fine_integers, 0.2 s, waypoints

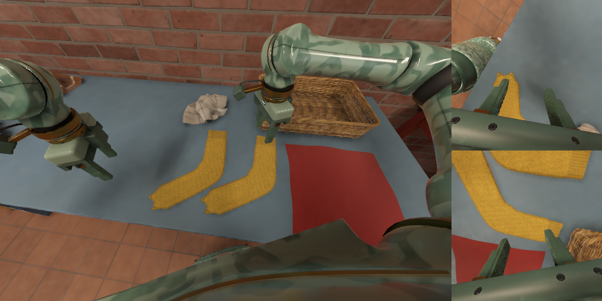R 429 -209 164, -1 0 -100, 100 2 -1, 59. L 425 220 166, -1 0 -100, 100 0 -1, 59. Base. Head -15 55. Camera 162 -19 499, 55 -15 -82, -26 -97 0
42884,-20919,16433,-21972,-22418,94,5873,42473,22001,16603,-22110,-22177,90,5905,0,0,0,-2634,9581

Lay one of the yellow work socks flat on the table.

42961,-21091,16309,-22322,-22089,3,5873,42160,21318,16478,-22110,-22178,90,5905,1,3,1,-2634,9581
